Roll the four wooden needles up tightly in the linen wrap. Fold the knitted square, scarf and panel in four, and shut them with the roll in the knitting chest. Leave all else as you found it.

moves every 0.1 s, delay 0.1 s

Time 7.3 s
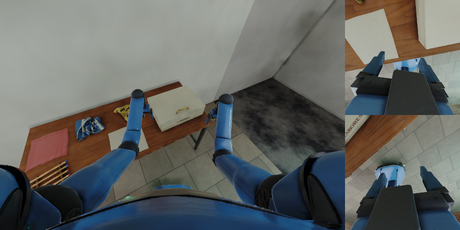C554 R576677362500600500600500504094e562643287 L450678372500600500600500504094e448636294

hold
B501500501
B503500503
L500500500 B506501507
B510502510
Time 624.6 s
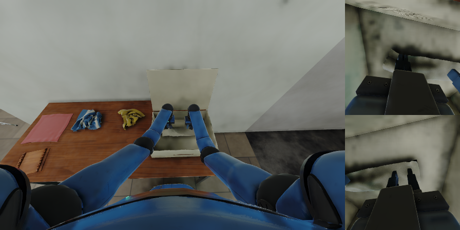C554 R535707369500600500600500504028e547642290 L492708371500600500600500504002e467630297

R499507502
R499508503
R499507503
hold
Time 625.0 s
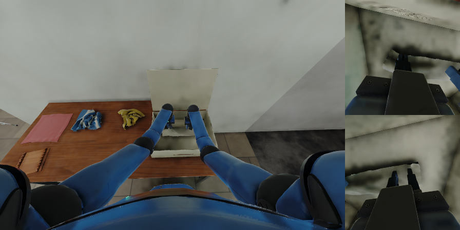C554 R535710370500600500600500504028e547641291 L492708371500600500600500504002e467630297

hold
hold
hold
R500500500
R500502500
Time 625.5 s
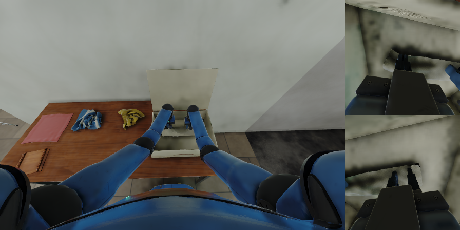C554 R535710370500600500600500504028e547640292 L492708371500600500600500504002e467630297

R500502500
R500502500
R500502500
R500502500
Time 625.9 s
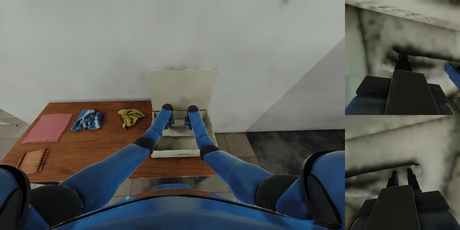C554 R535711370500600500600500504028e547640292 L492708371500600500600500504002e467630297

R500502500
R500502499
R500502499500500500494
hold
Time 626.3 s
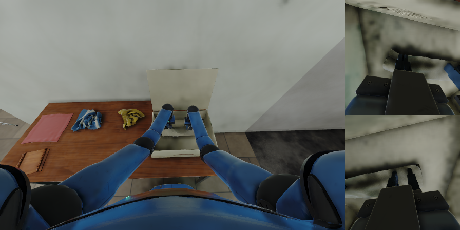C554 R535712370500600500600500504028e547640292 L492708371500600500600500504002e467630297

hold
R501502500
R501502500500500500495
hold
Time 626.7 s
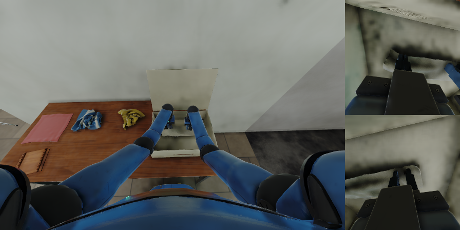C554 R535712370500600500600500504017e547640292 L493708371500600500600500504002e467630298

hold
R500502499
R500502499500500500495
hold
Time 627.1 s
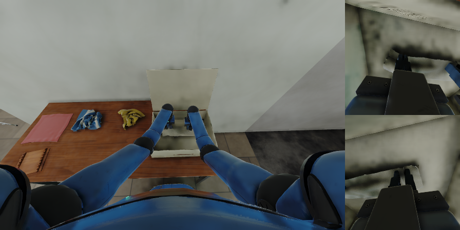C554 R535712370500600500600500504013e547640292 L493708371500600500600500504002e467630298

hold
hold
R501502500500500499494
R501502500500500499494
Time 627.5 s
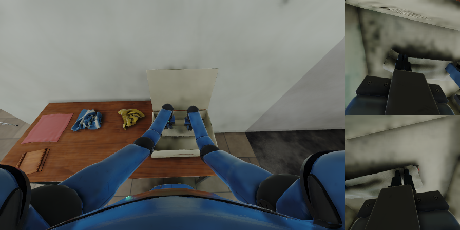C554 R535712370500600500600500504007e547640292 L493708371501600500600499504002e467630298

hold
hold
hold
hold
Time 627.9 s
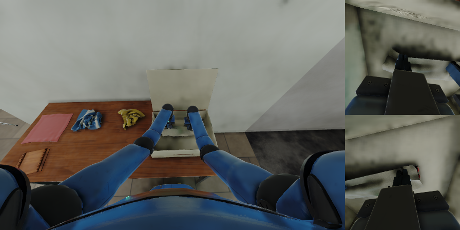C554 R535712370500600500600500504005e547640292 L493708371501600500600499504002e467630298

hold
R502501499
hold
R502502500
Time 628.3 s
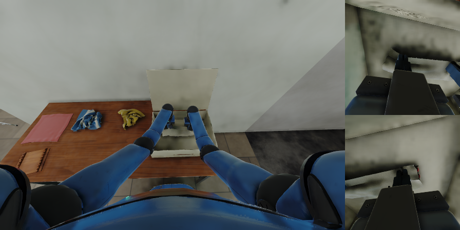C554 R535712370500600500600500504005e547640292 L493708371501600500600499504002e467630297

hold
hold
hold
hold
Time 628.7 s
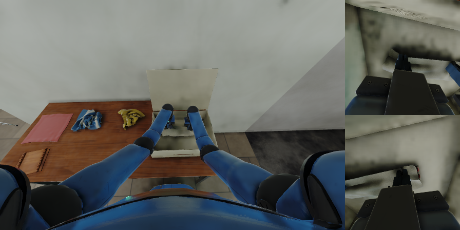C554 R535712370500600500600500504005e547640292 L493708371501600500600499504002e467630298

hold
hold
hold
hold
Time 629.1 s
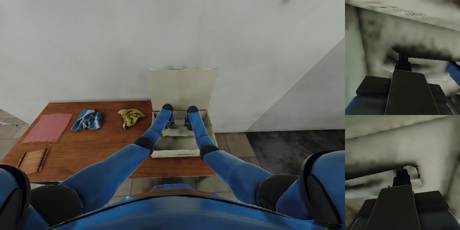C554 R535712370500600500600500504005e547640292 L493708371501600500600499504002e467630298

hold
hold
hold
hold
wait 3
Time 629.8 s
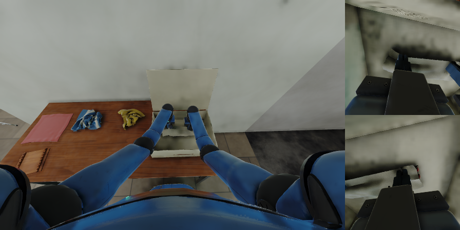C554 R535712370500600500600500504005e547640292 L493708371501600500600499504002e467630298

hold
hold
hold
hold
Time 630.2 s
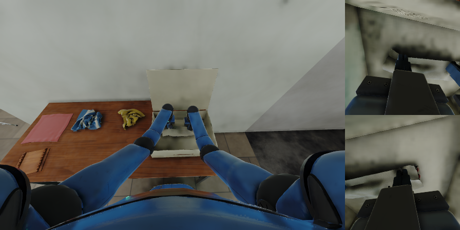C554 R535712370500600500600500504005e547640292 L493708371501600500600499504002e467630298

hold
hold
hold
hold
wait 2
